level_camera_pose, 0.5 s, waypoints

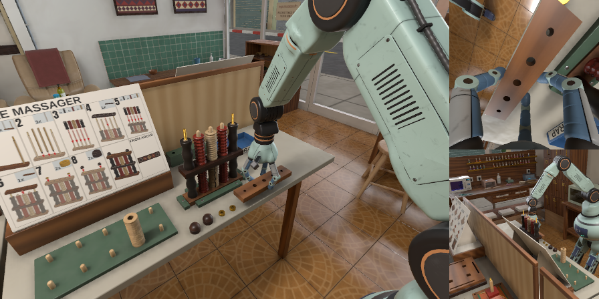R 112 494 604, 1 100 -1, -59 1 81, 52, tips 0 -43 147, 24 18 145, -24 18 145. Base. Camera 1360, -1 53 85, 100 2 0
R528623401501600499441501581052t500500500i500500500m500500500 B500500500

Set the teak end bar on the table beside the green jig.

R528626401501600500441501581036t500518496i494491497m505491497
